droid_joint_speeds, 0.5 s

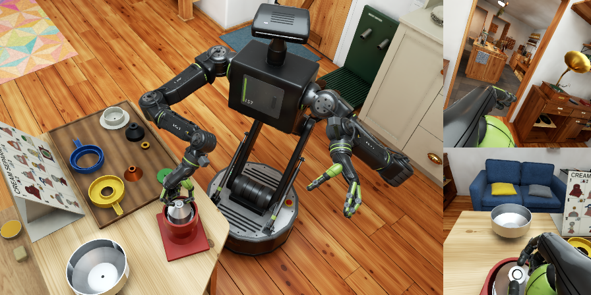R joints 80 20 -74 97 36 -96 123, 586 -29 949, 35 36 -86, 71 -71 -1, 14, tips 17 26 107, 17 65 109, 7 45 62, -11 43 56, -22 42 51. L joints 33 69 2 143 30 -96 120, 446 369 1141, 89 -20 -41, -30 -93 -20, 96, tips 15 12 123, 21 -106 124, 4 -106 125, -13 -107 122, -28 -104 102. Torso joints 337. Base. Camera 1061 377 1965, -57 -31 -76, -52 85 3

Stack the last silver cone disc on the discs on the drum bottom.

[-0.11, 0.01, -0.05, 0.00, -0.10, 0.07, 0.04, 1.00, 0.000, 0.000, 0.000, 0.000, 0.000, 0.000, 0.000, 0.000, 0.000, 0.000, 0.000, 0.000, 0.000, 0.000, 0.000, 0.00, 0.00, 0.00, 0.00, 0.00, 0.00, 0.00, 0.00, 0.000, 0.000, 0.000, 0.000, 0.000, 0.000, 0.000, 0.000, 0.000, 0.000, 0.000, 0.000, 0.000, 0.000, 0.000, 0.000, 0.000, 0.000, 0.000]
